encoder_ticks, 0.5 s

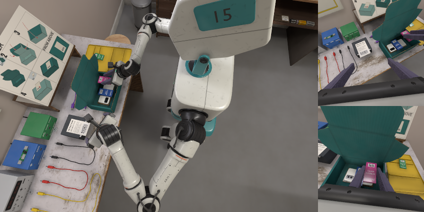R joints 73 21 -87 110 -154 88 85, 554 -23 921, 74 4 -67, 6 -100 0, 44. L joints 42 64 -23 129 -110 90 30, 470 274 1008, 53 -17 -83, -31 -95 0, 128. Torso joints 347. Base. Camera 155 373 1792, 5 -32 -94, -98 -20 2
2880,2285,1060,3299,300,3052,3012,44,2531,2781,1782,3518,796,3068,2392,128,347,0,0,2048

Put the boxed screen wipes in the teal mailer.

2892,2160,932,3160,278,2997,3129,34,2526,2784,1784,3519,796,3063,2391,128,349,0,0,2048
